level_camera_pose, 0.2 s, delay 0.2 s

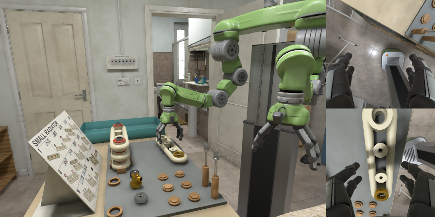R 27 371 957, 0 100 0, 94 0 34, 96, tips 18 -56 147, 18 56 147, -18 56 147, -18 -56 147. L 339 248 505, 0 100 0, -64 0 77, 126, tips 18 74 147, 18 -74 147, -18 -74 147, -18 74 147. Base. Camera 458, 0 21 98, 100 2 0
R507593489500600500594500534096t500500500i500500500m500500500r500500500 L585562376500600500436500577126t500500500i500500500m500500500r500500500 B500500500

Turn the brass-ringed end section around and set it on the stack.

R507596489500600500594500534096t500501500
